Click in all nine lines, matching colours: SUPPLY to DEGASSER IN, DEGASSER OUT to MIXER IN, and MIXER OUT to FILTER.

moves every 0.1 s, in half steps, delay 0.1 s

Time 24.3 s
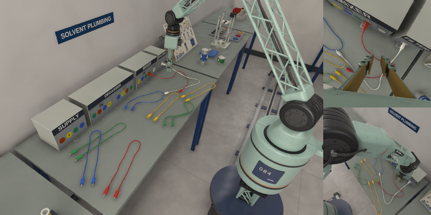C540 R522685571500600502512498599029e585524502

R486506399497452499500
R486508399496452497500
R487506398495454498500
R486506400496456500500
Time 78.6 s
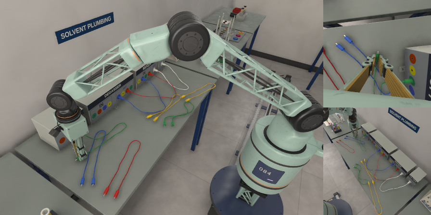C540 R416701400500600499431501572012e521562411

hold
R500492500
R500480500
R501458502
R502440504502502499500
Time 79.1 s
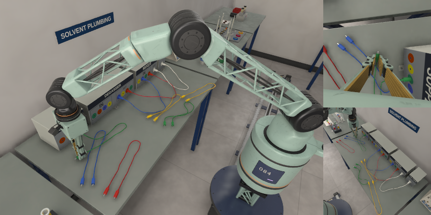C540 R416697400500600499431500572012e522560411

R507432514502512499500
R512438530500524500500
R519460555499542498500
R527480576499558498500
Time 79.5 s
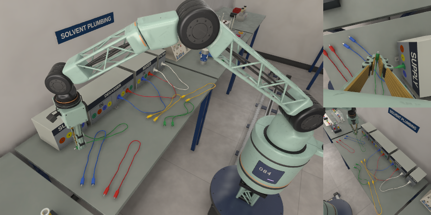C540 R419684407499600500446499584012e527551414

R532496587499568498500
R533496590499570498500
R534498592501570497500
R533500590501570497500
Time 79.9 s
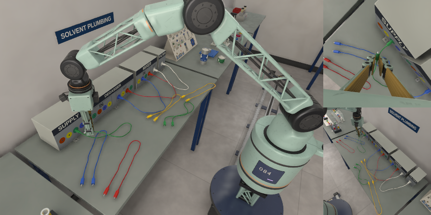C540 R426683427499600499496501600012e532545426

R533500590502570499500
R530502588504566498500
R521506572503554496500
R505514557501538497500
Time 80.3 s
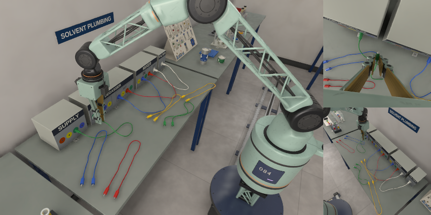C540 R433683445499600499544501590012e535541436

R484526541502520499500
R473532528503508501500
R478528515
R488516508503500501500
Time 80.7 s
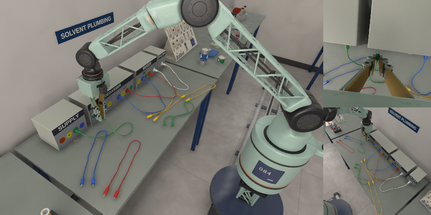C540 R428690452501600500553500585012e531548440

R493504503
hold
R498502501
hold
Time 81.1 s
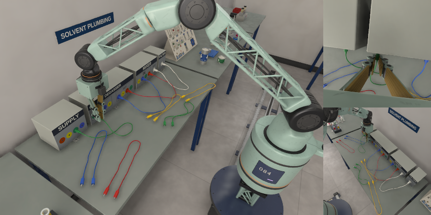C540 R427690453500600500553500585012e530549440

hold
hold
R496498502
R493498503
R492500506
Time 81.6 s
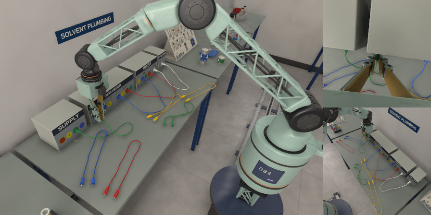C540 R427690453500600500553500585012e530549440

R490502507
R488500508
R485498509
R483500510
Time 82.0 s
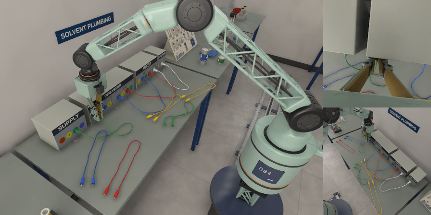C540 R425690454501600500553500585012e528552441

R481498511
hold
hold
hold
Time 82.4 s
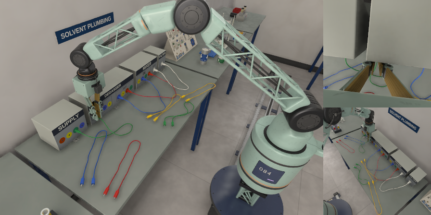C540 R424690455502600500553500585012e527553441

R496498502
R502498499
R504498498
hold
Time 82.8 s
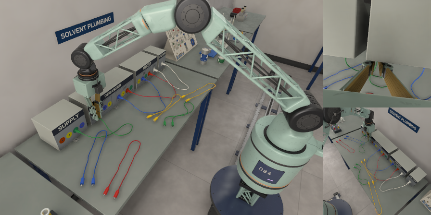C540 R424691455499600500553500585012e528552441

hold
R502498499500500500518
hold
hold
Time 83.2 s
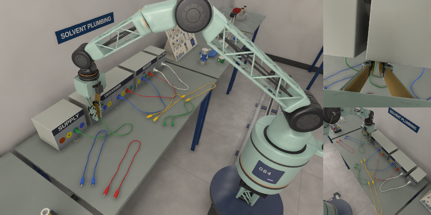C540 R424691455499600500553500585016e528552441

hold
hold
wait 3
R505496497
R514490491
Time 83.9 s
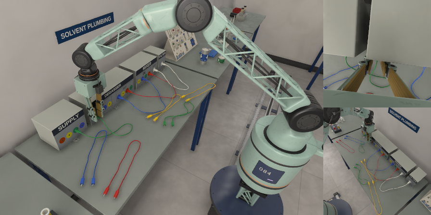C540 R424690455500600500552500585030e529551441

R529480482
R539472471500496500500
R540470457499486498500
R529478444499474498500
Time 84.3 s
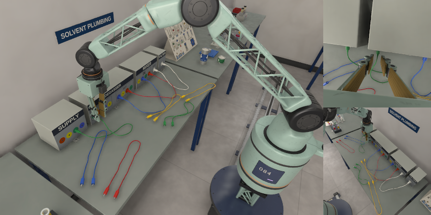C540 R431686450499600500550500586030e535542437

R514490431501456497500
R500498420501440497500
R491506416501434497500
R491506414499432498500
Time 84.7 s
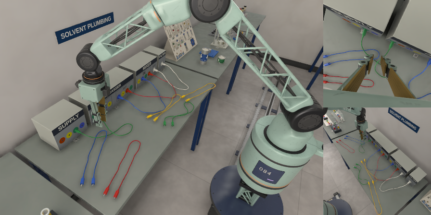C540 R433684434499600501515499599030e536541428

R490506412497430499500
R491506414497432499500
R491504414498432501500
R490504412498430501500
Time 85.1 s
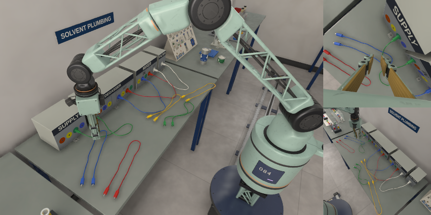C540 R431685415500600500463500593030e534543417

R490506412498430501500
R491508414498432501500
R491504414498432501500
R490504412498432501500
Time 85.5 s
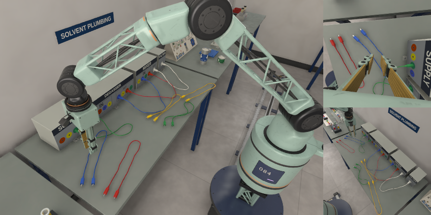C540 R429686396500600501420500560030e532547406

R491504414498432501500
R492506417498432501500
R491506425498440501500
R492504435498450501500
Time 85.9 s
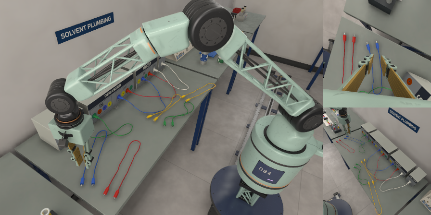C540 R427687377500600501401500512030e530551396

R497502460498466501500
R498502481497484499500
R499500494497494499500
R499502498
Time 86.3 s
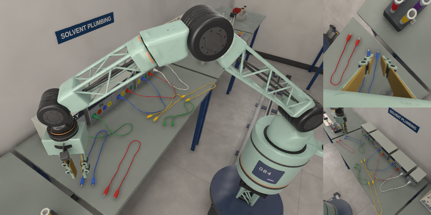C540 R426688369501600501401501490030e529553393

hold
R500500500
hold
hold
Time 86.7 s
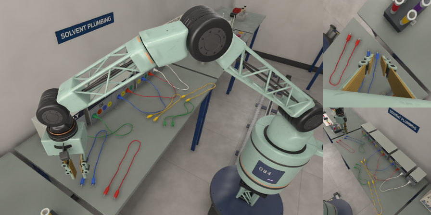C540 R426688369501600500401501490030e530553393

R499510503
R498522505
R498536510
R500544513501502502500
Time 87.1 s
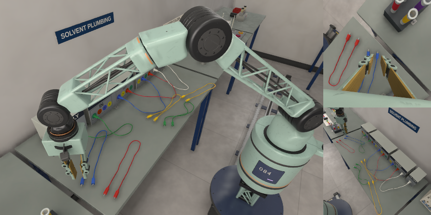C540 R425691370501600500401501490030e528555393

R501546511
R500542504
R499528503
R500514500
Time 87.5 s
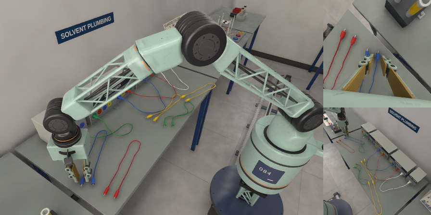C540 R425701371500600500400500491030e526558394

R500502500
hold
hold
R500500500500500500470
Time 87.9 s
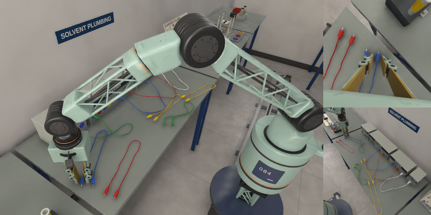C540 R425701372500600500400500491030e526558394

hold
hold
hold
hold
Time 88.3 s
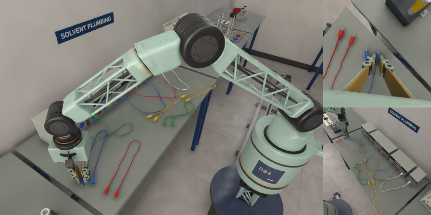C540 R425701372500600500400500491012e526558394

hold
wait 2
R500492500
R500482500
R500462500
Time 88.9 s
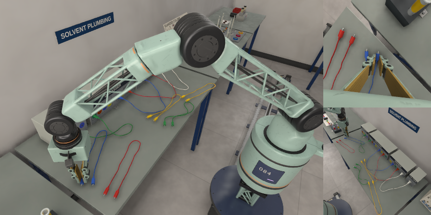C540 R425699372500600500400500491012e526557394

R501446502
R502434508499508498500
R499438516499518498500
R498456534499536498500
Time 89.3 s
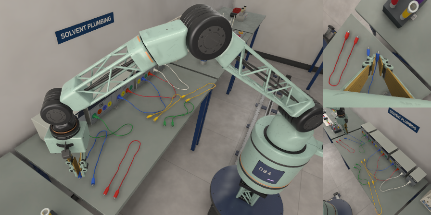C540 R425686373500600500400500497012e530551396

R498476547499552498500
R499490558500560500500
R498498561500564500500
R497502563502566499500
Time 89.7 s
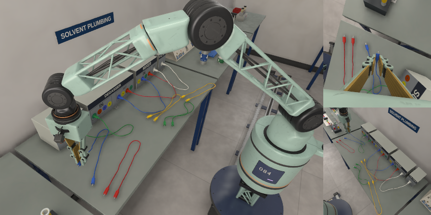C540 R425683385499600499409500541012e531548403

R497502563502566499500
R498500563502568499500
R498500563502568499500
R498500563502566499500
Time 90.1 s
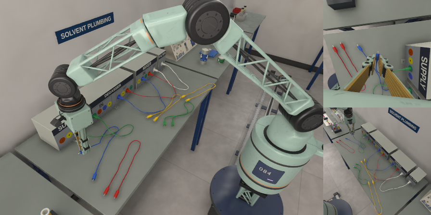C540 R424683399500600500442500581012e530548410

R498500563502566499500
R498500561502566499500
R498500561502566499500
R498500561501568502500
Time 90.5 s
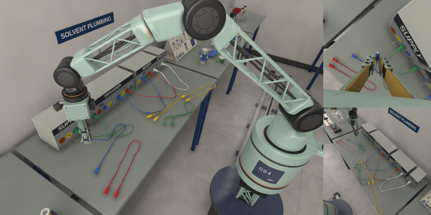C540 R424683413501600500489500599012e530548418

R497500563501568502500
R498500561502564499500
R496502557502560499500
R492508548502546499500
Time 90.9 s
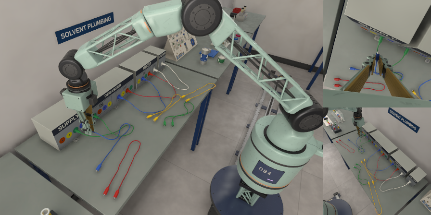C540 R423683426500600500538500592012e530548425

R484516541503532501500
R474530530503516501500
R471534523501506502500
R475524514
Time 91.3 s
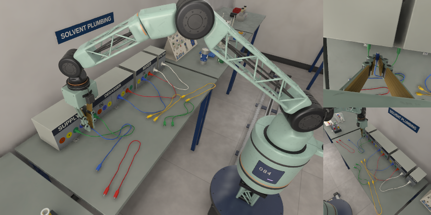C540 R418689433501600500552499585012e525555429

R488512508
R496504502
R498504501
hold
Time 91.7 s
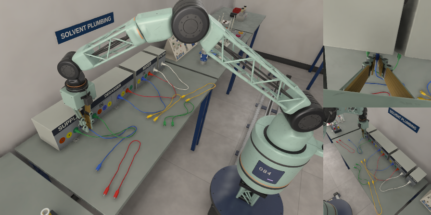C540 R417691434500600500552500585012e524556429

hold
R495500504
R491500509
R489502510
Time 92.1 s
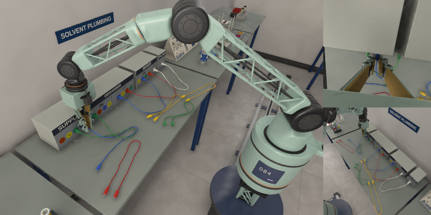C540 R416691435500600501552500585012e523557430

R488500508
R486498507
R485500509
R483500510
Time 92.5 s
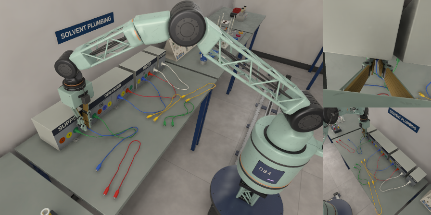C540 R413691437501600500552499585012e521560431

R481500511
hold
R487500506
hold
